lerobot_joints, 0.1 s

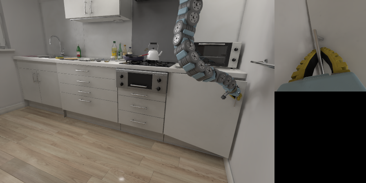R joints -13 -4 16 23 37 -10 -8, 599 16 559, 73 25 -64, -32 95 0, 0. Torso joints 491. Base. Camera -340 -959 920, 13 95 -29, 99 -13 2
{"j1.pos": -13.2, "j2.pos": -4.1, "j3.pos": 15.6, "j4.pos": 23.3, "j5.pos": 36.7, "j6.pos": -10.1, "j7.pos": -7.8, "grip.pos": 0, "t1.pos": 491.4, "forward.pos": 0.0, "left.pos": 0.0, "turn_left.pos": 0.0}

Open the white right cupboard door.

{"j1.pos": -9.9, "j2.pos": -4.8, "j3.pos": 14.3, "j4.pos": 24.1, "j5.pos": 32.7, "j6.pos": -10.5, "j7.pos": -6.1, "grip.pos": 0, "t1.pos": 491.4, "forward.pos": 0.0, "left.pos": 0.0, "turn_left.pos": 0.0}
